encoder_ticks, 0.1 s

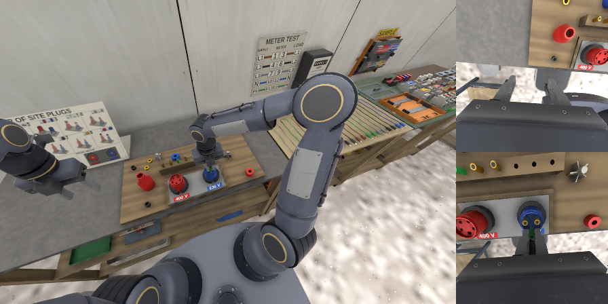R joints -12 28 19 108 -30 60 48, 394 -72 134, 0 0 -100, 0 -100 0, 11. L joints -17 0 -22 101 -20 78 0, 368 318 249, 0 0 -100, 0 -100 0, 63. Torso joints 530. Base. Camera 43 -25 677, 58 -21 -78, -34 -94 0
1912,2362,2263,3278,1702,2731,2595,11,1850,2048,1803,3201,1815,2932,2050,63,530,0,0,2048

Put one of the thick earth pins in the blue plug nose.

1913,2375,2255,3290,1691,2706,2604,0,1850,2048,1803,3201,1815,2932,2050,63,530,0,0,2048
